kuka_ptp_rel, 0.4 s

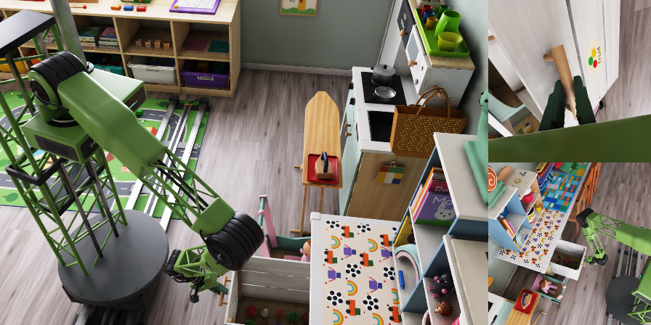R joints 13 108 112 -20 -81 71, 588 -40 378, 66 19 -72, -70 -20 -69, 15. Torso joints 816. Base. Camera 963 -737 1891, -28 65 -71, 92 40 0

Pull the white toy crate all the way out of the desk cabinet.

PTP_REL {A1 -0.01, A2 -0.05, A3 0.09, A4 0.27, A5 0.12, A6 -0.33}
GRIP(35.6)
SET_base({forward 0.0, left -0.2, turn_left -0.06})
